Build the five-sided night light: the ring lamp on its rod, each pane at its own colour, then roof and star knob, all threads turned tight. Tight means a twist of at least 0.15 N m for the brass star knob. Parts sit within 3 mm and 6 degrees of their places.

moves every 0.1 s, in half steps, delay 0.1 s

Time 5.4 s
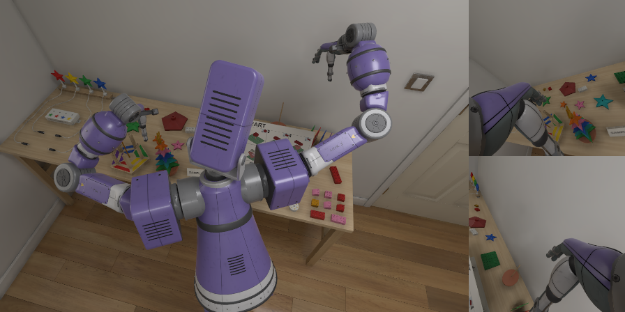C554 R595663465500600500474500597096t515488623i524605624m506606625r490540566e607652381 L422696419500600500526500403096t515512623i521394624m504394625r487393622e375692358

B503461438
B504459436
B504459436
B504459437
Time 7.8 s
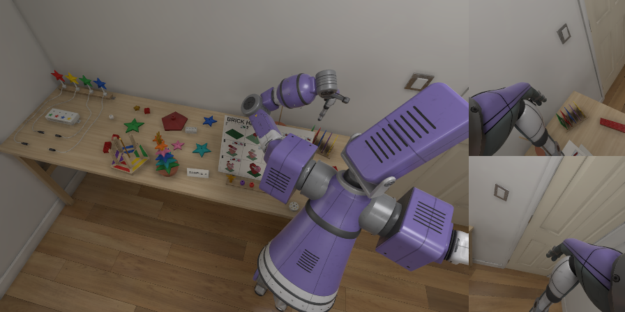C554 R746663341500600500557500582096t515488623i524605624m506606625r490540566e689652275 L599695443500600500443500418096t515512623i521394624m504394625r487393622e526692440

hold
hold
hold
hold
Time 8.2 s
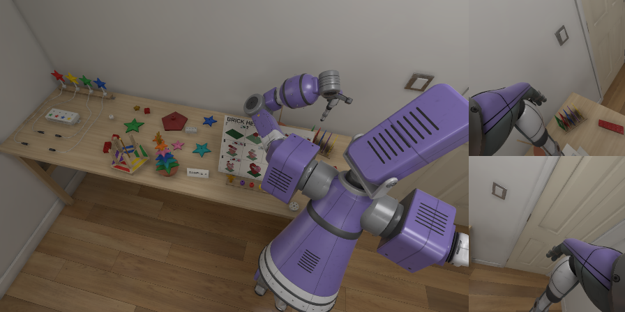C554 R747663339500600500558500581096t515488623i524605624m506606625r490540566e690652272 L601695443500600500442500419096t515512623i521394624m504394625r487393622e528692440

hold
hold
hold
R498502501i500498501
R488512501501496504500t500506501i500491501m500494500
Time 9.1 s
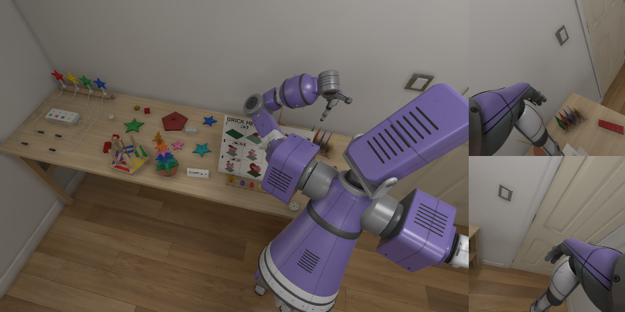C554 R741672339492600502554502584079t515499624i524591625m506595625r490540566e692664269 L601695443500600500442500419096t515512623i521394624m504394625r487393622e528692440

R455600510504488515500t500506500i500495500m500495500
R451596515501486514500t500506500i500496500m500495500
R446592519501484514500t500504500i500497500m500498500
R443592522501484514500t501515499i499493500m500493499r500500498
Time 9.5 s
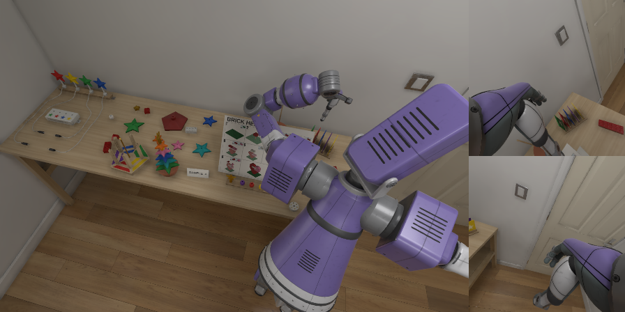C554 R732690341483599504546505588063t515508624i524585625m506586625r490540566e695685269 L601695443500600500442500419096t515512623i521394624m504394625r487393622e528692440

R440592524501484514500t500503500i500498500m500498500r500499500e487584510
R438592528500484513500t500497500i500501500r500500501e482570504
R437588529499482511500i500503500r500500501e481564505
R433584532499480511500
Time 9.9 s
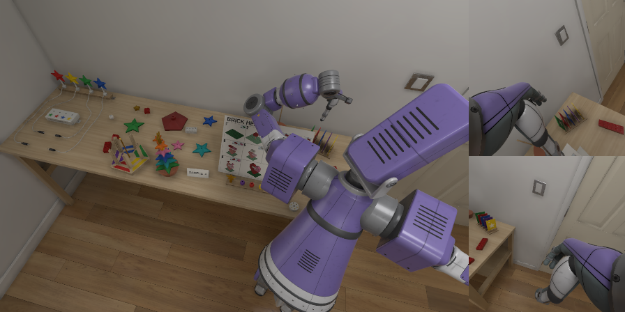C554 R718712347473596501534508594055t515513624i524583625m506583625r490540566e692708272 L601695443500600500442500419096t515512623i521394624m504394625r487393622e528692440

R430578534499480508500t500499500
R427574537499480508500
R426572538499480508500
R424572539498480507500
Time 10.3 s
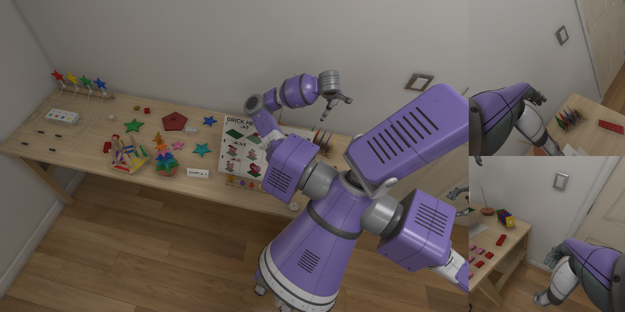C554 R705726353468595497521511597058t515510624i523583625m506583625r490540566e689715273 L601695443500600500442500419096t515512623i521394624m504394625r487393622e528692440

R424572539499480506500
R421570539499480506500
R418568538499478506500
R417562540501476504500e483544531
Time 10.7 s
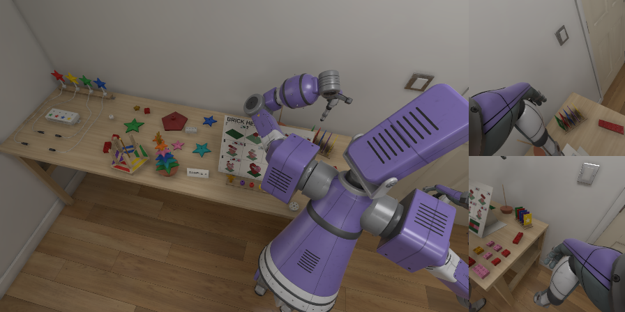C554 R689741361464593490506513599058t515510624i523583625m506583625r490540566e686722276 L601695443500600500442500419096t515512623i521394624m504394625r487393622e528692440

R414558539502476503500e480546536
R410554537501476502500e482544539
R407552537501474502500e480544543
R406550538503474500500e477546548
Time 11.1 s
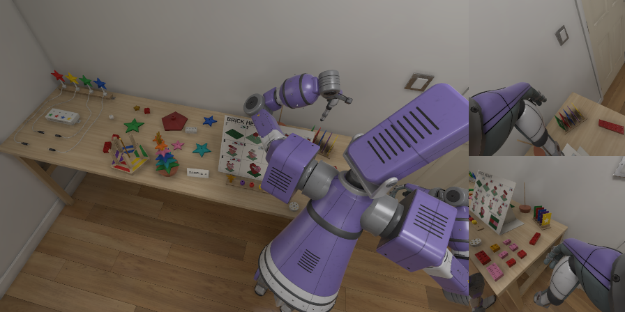C554 R670754369464592484488513598058t515510624i523583625m506583625r490540566e683731284 L601695443500600500442500419096t515512623i521394624m504394625r487393622e528692440

R410548537503474500500e473544549
R406550535503472500500
R405546534503472500500
R398542529504470499500
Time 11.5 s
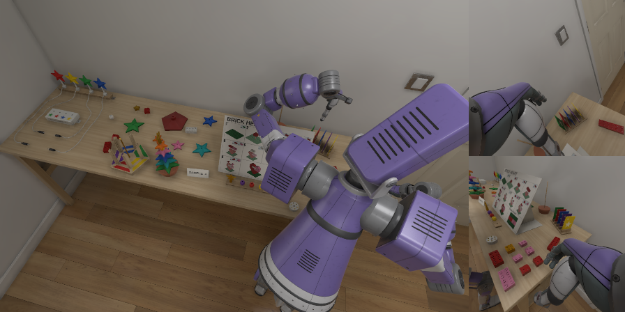C554 R648766377469592478466511593058t515510624i523583625m506583625r490540566e676743297 L601695443500600500442500419096t515512623i521394624m504394625r487393622e528692440

R398534526506470498500
R393532522506468498500
R392530521507468499500
R394526517509468498500
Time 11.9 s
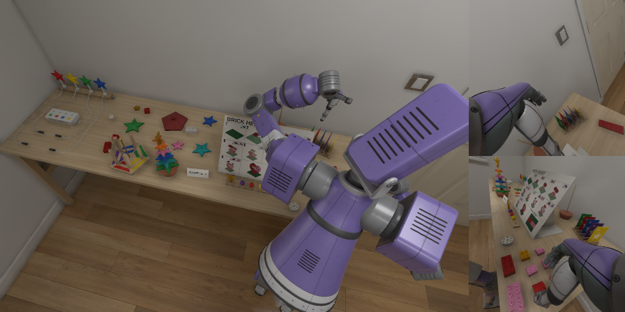C554 R629772382474593475448509585058t515510624i523583625m506583625r490540566e670748306 L601695443500600500442500419096t515512623i521394624m504394625r487393622e528692440

R391522514509466498500
R392516505512466499500
R390514499512464499500
R395510496512466499500
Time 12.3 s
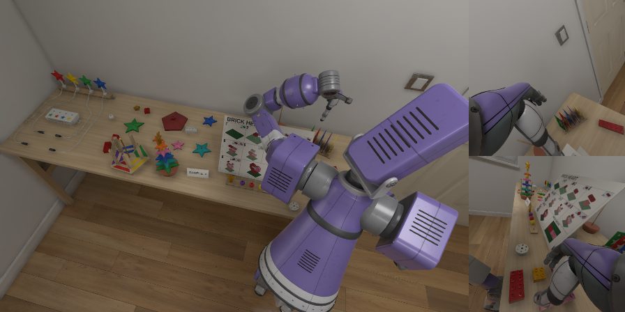C554 R604778385483596476427504568058t515510624i523583625m506583625r490540566e658753318 L601695443500600500442500419096t515512623i521394624m504394625r487393622e528692440

R405506495512468499500
R425504495510474500500
R449504497506482501500
R470502498503490500500
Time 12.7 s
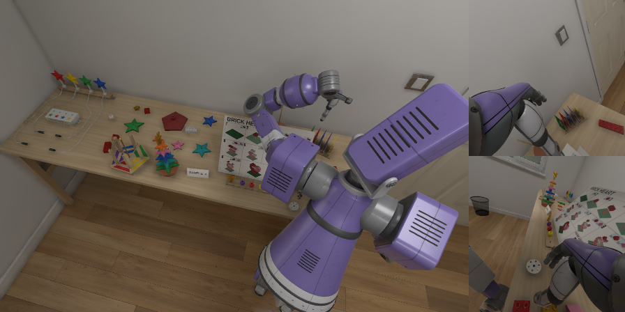C554 R586779384489597480414501551058t515510624i523583625m506583625r490540566e651755325 L601695443500600500442500419096t515512623i521394624m504394625r487393622e528692440

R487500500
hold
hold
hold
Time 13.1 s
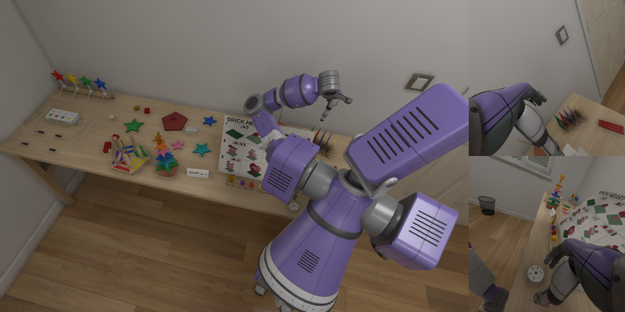C554 R584779384489597480413501549058t515510624i523583625m506583625r490540566e650755326 L601695443500600500442500419096t515512623i521394624m504394625r487393622e528692440

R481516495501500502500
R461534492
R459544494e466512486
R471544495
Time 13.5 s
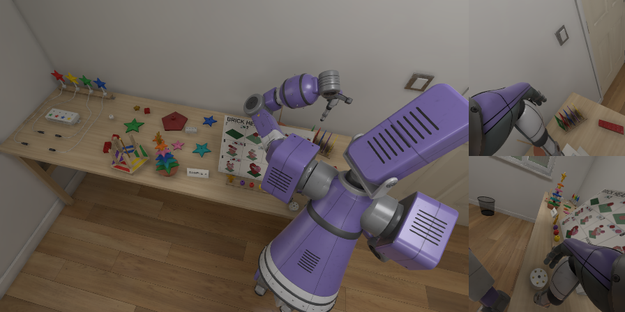C554 R578785383489597480413500549058t515510624i523583625m506583625r490540566e646757324 L601695443500600500442500419096t515512623i521394624m504394625r487393622e528692440

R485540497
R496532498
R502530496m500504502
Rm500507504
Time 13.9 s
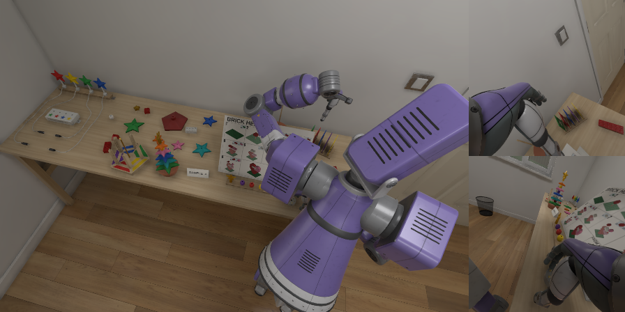C554 R575789383487598483413497549055t515510624i523583625m507578621r490540566e644757322 L601695443500600500442500419096t515512623i521394624m504394625r487393622e528692440

Rm500508505
Rm499510506
R506520495m499511507
R511506494491500492500m499512507
R518490496487500490500m499513507
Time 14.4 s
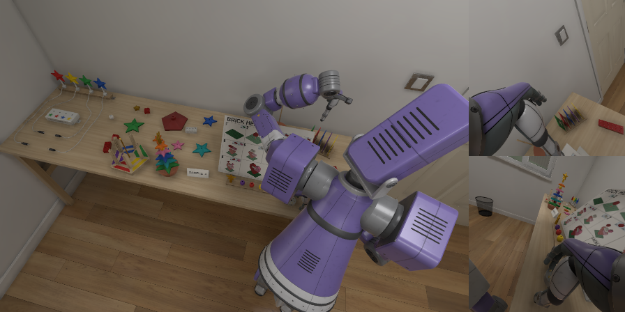C554 R575788383486598483413496549055t515510624i523583625m507579623r490540566e644757322 L601695443500600500442500419096t515512623i521394624m504394625r487393622e528692440

R522482503m499512505
R525476509
R523474510m500500499
R517480509m500493497
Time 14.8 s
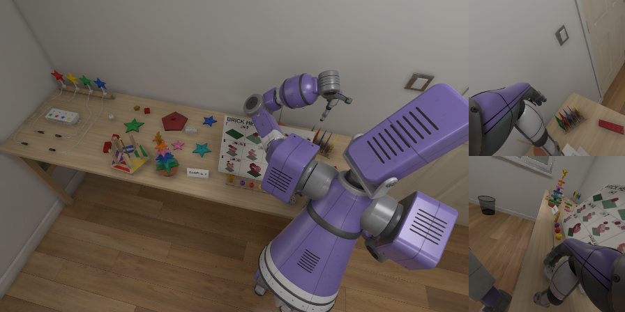C554 R579785383490597479413502549062t515510624i523583625m506592629r490540566e646757325 L601695443500600500442500419096t515512623i521394624m504394625r487393622e528692440

R509488505m501492497
R505494503
hold
hold
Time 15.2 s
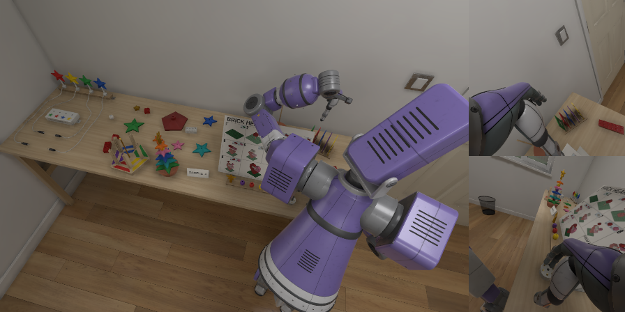C554 R582782384491597478413503549058t515510624i523583625m507584626r490540566e647756327 L601695443500600500442500419096t515512623i521394624m504394625r487393622e528692440

hold
R493492521
R488486540504502502500
R488486543
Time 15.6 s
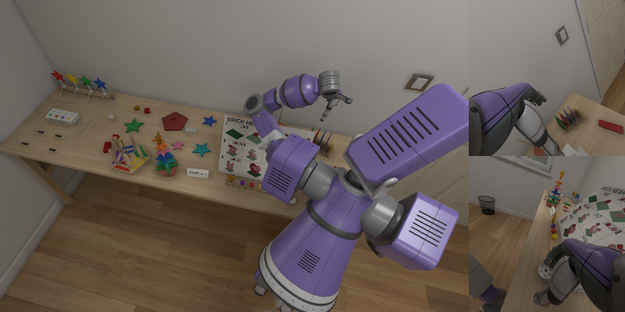C554 R581781387490597478413502549058t515510624i523583625m507584626r490540566e647756328 L601695443500600500442500419096t515512623i521394624m504394625r487393622e528692440

R492492532504502502500
R495496516501502502500
R498498507
hold
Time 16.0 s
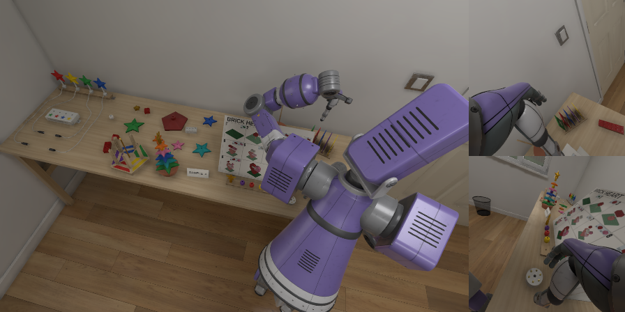C554 R579779393489597480414500550058t515510624i523583625m507584626r490540566e644755333 L601695443500600500442500419096t515512623i521394624m504394625r487393622e528692440

hold
hold
R485518494
R470536488
R467546487
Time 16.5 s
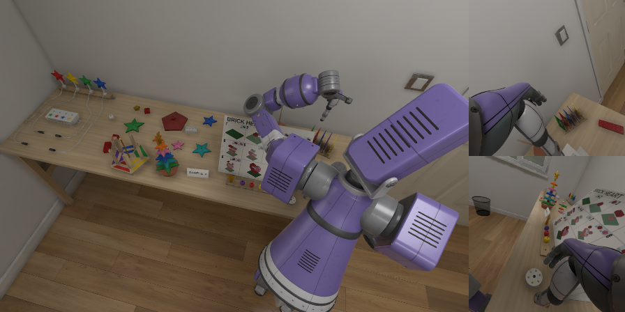C554 R578780393489597480414500550058t515510624i523583625m507584626r490540566e644755333 L601695443500600500442500419096t515512623i521394624m504394625r487393622e528692440

R478546492502502499500
R489540496
R498532497
R500518500
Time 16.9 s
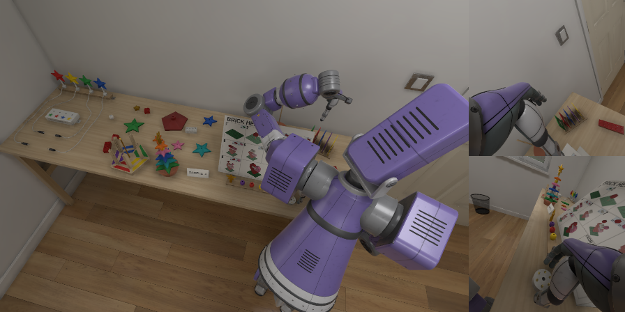C554 R573790391489597481414501551058t515510624i523583625m507584626r490540566e640756330 L601695443500600500442500419096t515512623i521394624m504394625r487393622e528692440

hold
R502504499500500500500
R502502499m499501500
hold
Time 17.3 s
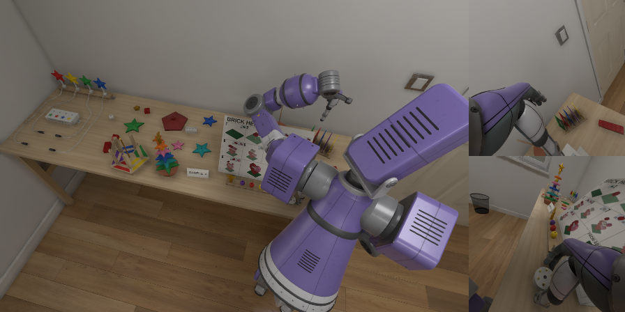C554 R573791391489598481414500551057t515510624i523583625m507583625r490540566e640757329 L601695443500600500442500419096t515512623i521394624m504394625r487393622e528692440

Lr500502500
Li501500500m501500500r500520501
Li502500500r501552487
Li502500500m502500500r502562457
Lr502543447
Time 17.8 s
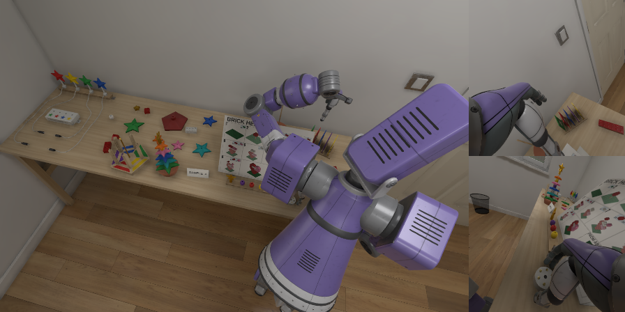C554 R573791391489598481414500551058t515510624i523583625m506583625r490540566e640757329 L601695443500600500442500419096t515512623i522395624m505394625r488432617e528692440

Lr502515460
Rm499501501 Li501500500r501502486
Lr500500495
Rt500503500i500497500m500498501 Lt500497501i500506501m500503500
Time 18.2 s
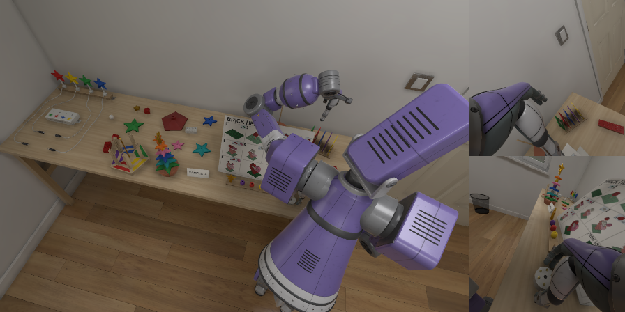C554 R573791391489598481414500551058t515510624i523583625m506583625r490540566e640757329 L601695443500600500442500419096t515512623i523394624m506394625r490460569e528692440

Rt500508500i500492500m500492500 Lt500492501i500511501m500508500r500499497
Rt500512500i500488500m500488500 Lt500488501i500514501m500512500
Rt500511500i500488500m500488500 Lt500488500i500512500m500512500
Ri500496500 Lt500489500i500511500m500512500
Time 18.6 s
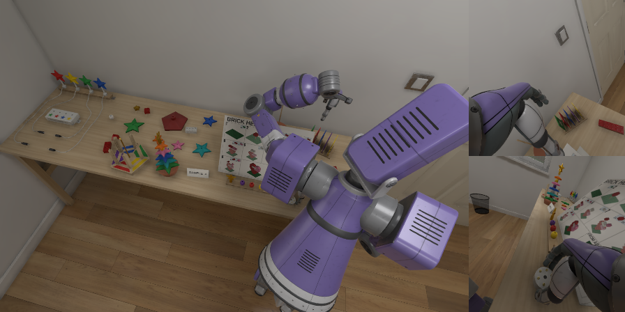C554 R573791391488598481414500551044t515517624i523576625m506577625r490540566e640757329 L601695443500600500442500419086t515504624i524406626m506401625r490460566e528692440

Rt500505499i500498499m500498499r500500499 Lt500488500i500511500m500512500
Rt501515496i499494498m500495497r500500497 Lt500486500i500512500m500512500
Rt502524493i499489497m499490496 Lt500488500i500511500m500512500
Rt502519495i499490498m499491497r500500497 Lt500489500i500512500m500512500
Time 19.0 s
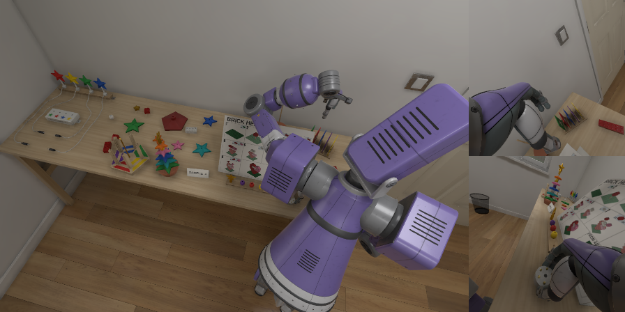C554 R573792391489598481414500551036t515522624i523573625m506573624r490540564e640757329 L601695443500600500442500419052t515487624i524422626m506418625r490460566e528692440

Rt501515496m500491498r500500497 Lt500490500i500513500m500512500
Rt501515497 Lt500491500i500513500m500512500
Rr500500497 Lt500490500i500506500m500512500
Rr500501497 Lt500490500i500504500m500505500
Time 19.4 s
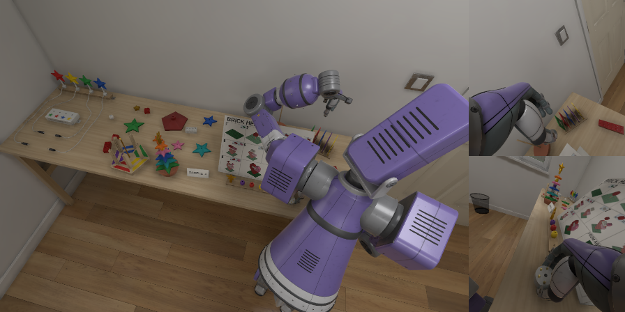C554 R573792391489598481414500551035t515522624i524572625m506572624r490540561e640757329 L601695443500600500442500419025t515476624i524437626m506433626r490460566e528692440

Lt500496500m500504500
Rt502517496r500501497 Lt500496500
Lt500498499i500503499m500503499
R500496500 L502500499500498500500t501492497i499505498m500505498r500500498
